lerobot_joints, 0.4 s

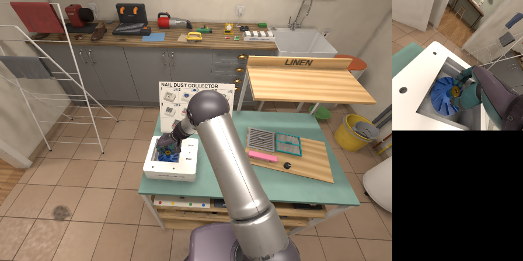R joints -28 61 -4 83 -109 -37 62, 526 331 61, 1 1 -100, 10 100 1, 30, tips 15 24 125, 24 69 125, 6 70 125, -10 40 66, -21 40 59. Torso joints 805. Base. Camera 19 159 847, 64 3 -76, 4 -100 0
{"j1.pos": -27.6, "j2.pos": 61.1, "j3.pos": -4.4, "j4.pos": 82.7, "j5.pos": -108.6, "j6.pos": -37.1, "j7.pos": 61.6, "grip.pos": 31, "thumb_x.pos": 15.3, "thumb_y.pos": 24.3, "thumb_z.pos": 124.6, "index_x.pos": 24.0, "index_y.pos": 69.2, "index_z.pos": 125.3, "middle_x.pos": 6.4, "middle_y.pos": 69.6, "middle_z.pos": 125.0, "ring_x.pos": -9.8, "ring_y.pos": 40.4, "ring_z.pos": 66.1, "little_x.pos": -21.0, "little_y.pos": 39.5, "little_z.pos": 59.5, "t1.pos": 805.5, "forward.pos": 0.0, "left.pos": 0.0, "turn_left.pos": 0.0}

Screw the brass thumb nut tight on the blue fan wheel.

{"j1.pos": -29.4, "j2.pos": 74.8, "j3.pos": -9.0, "j4.pos": 51.4, "j5.pos": -137.3, "j6.pos": -77.3, "j7.pos": 45.5, "grip.pos": 31, "thumb_x.pos": 15.1, "thumb_y.pos": 23.9, "thumb_z.pos": 124.5, "index_x.pos": 24.0, "index_y.pos": 69.2, "index_z.pos": 125.3, "middle_x.pos": 6.4, "middle_y.pos": 69.7, "middle_z.pos": 125.0, "ring_x.pos": -9.9, "ring_y.pos": 40.4, "ring_z.pos": 65.7, "little_x.pos": -20.8, "little_y.pos": 39.5, "little_z.pos": 59.6, "t1.pos": 805.5, "forward.pos": -0.1, "left.pos": 0.0, "turn_left.pos": 0.0}
